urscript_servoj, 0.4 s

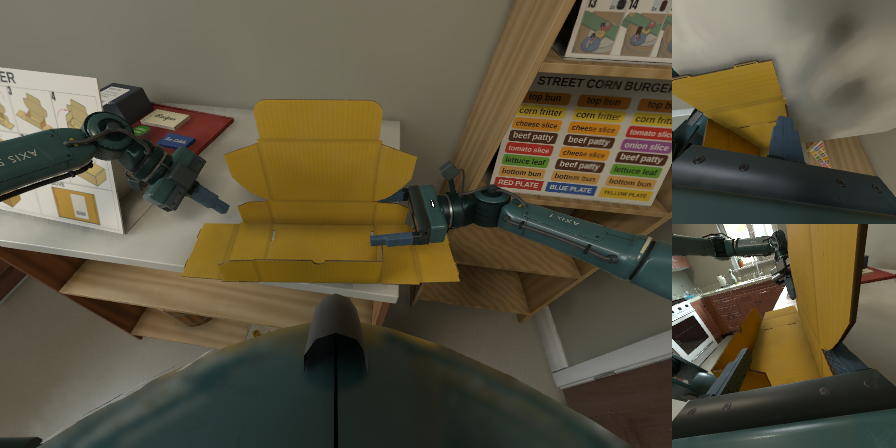R joints 52 49 -76 90 -23 49 -101, 452 -73 74, 0 99 -16, 100 0 -1, 94. L joints 79 59 -92 87 -59 62 -98, 494 236 62, 2 -60 -80, 91 -32 27, 0. Torso joints 408. Base. Head 0 50. Camera 106 0 472, 64 0 -77, 0 -100 0
servoj([0.9016, 0.8613, -1.3186, 1.5660, -0.4095, 0.8510, -1.7705]) # right
rq_move(37) # right
servoj([1.3778, 1.0320, -1.6026, 1.5231, -1.0366, 1.0873, -1.7084]) # left
rq_move(255) # left
set_torso([0.408])
set_base([0.000, 0.000, 0.0000])
set_head([-0.0002, 0.8739])

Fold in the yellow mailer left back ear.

servoj([0.8959, 0.8585, -1.3216, 1.5606, -0.4187, 0.8495, -1.7852]) # right
servoj([1.3254, 0.8951, -1.5763, 1.2969, -0.9970, 1.1136, -1.8420]) # left
set_base([0.000, 0.000, -0.0002])
set_head([-0.0016, 0.8724])
